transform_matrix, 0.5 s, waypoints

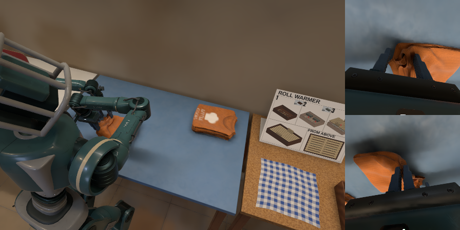R 326 90 892, 17 -14 -97, -15 97 -17, 7. L 457 140 836, 6 -21 -98, 18 -96 21, 52. Base. Camera -192 -567 1808, 63 28 -73, 45 -89 4
right matrix: -0.973 -0.149 0.175 0.326 -0.174 0.975 -0.140 0.090 -0.149 -0.167 -0.975 0.892; gripper: 0.007
left matrix: 0.983 0.177 0.058 0.457 0.185 -0.961 -0.206 0.140 0.019 0.213 -0.977 0.836; gripper: 0.052
base: 0.000 0.000 0.000

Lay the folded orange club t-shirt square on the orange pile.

right matrix: -0.973 -0.149 0.175 0.326 -0.174 0.975 -0.140 0.090 -0.150 -0.167 -0.975 0.892; gripper: 0.006
left matrix: 0.982 0.167 0.087 0.454 0.187 -0.923 -0.335 0.150 0.025 0.346 -0.938 0.829; gripper: 0.059
